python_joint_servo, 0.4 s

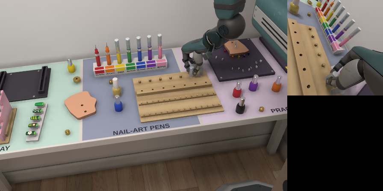R joints -34 72 122 -51 0, 381 232 34, 0 0 -100, 83 55 0, 3, tips 15 33 125, 16 59 127, 6 43 74. Torso joints 825. Base. Camera -391 500 674, 72 -9 -68, -17 -98 -5
arm.servo_j([-0.587, 1.264, 2.130, -0.895, 0.002])
arm.gripper.move(0.003)
arm.move_thumb(0.015, 0.033, 0.125)
arm.move_index(0.016, 0.059, 0.127)
arm.move_middle(0.006, 0.043, 0.074)
torso.move(0.825)
base.move(0.000, 0.000, 0.000)

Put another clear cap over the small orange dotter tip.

arm.servo_j([-0.587, 1.250, 2.139, -0.889, 0.002])
arm.gripper.move(0.000)
arm.move_thumb(0.016, 0.044, 0.121)
arm.move_index(0.018, 0.049, 0.122)
arm.move_middle(0.006, 0.043, 0.069)
